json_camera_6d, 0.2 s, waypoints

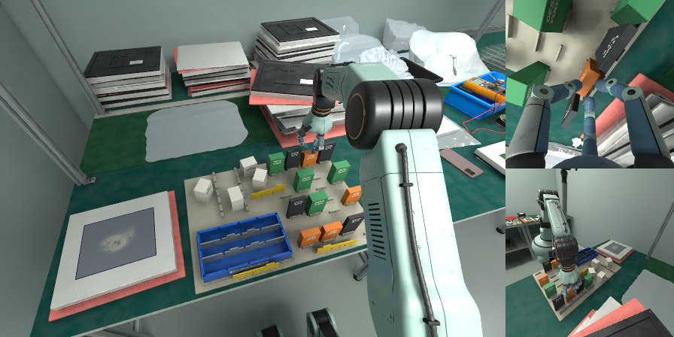R 215 -82 837, 0 66 75, -27 -73 63, 25, tips 0 -22 147, 17 10 147, -17 10 147. Base. Camera 1437, 0 -66 -75
{"arm": {"position": [0.215, -0.082, 0.837], "rotation": [-0.963, 0.205, -0.176, -0.270, -0.726, 0.633], "gripper": 0.025, "thumb": [0.000, -0.022, 0.147], "index": [0.017, 0.010, 0.147], "middle": [-0.017, 0.010, 0.147]}, "base": [0.000, 0.000, 0.000]}

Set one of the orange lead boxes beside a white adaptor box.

{"arm": {"position": [0.215, -0.078, 0.841], "rotation": [-0.963, 0.205, -0.176, -0.270, -0.726, 0.633], "gripper": 0.050, "thumb": [0.000, -0.033, 0.147], "index": [0.029, 0.016, 0.147], "middle": [-0.028, 0.016, 0.147]}, "base": [0.000, 0.000, 0.000]}
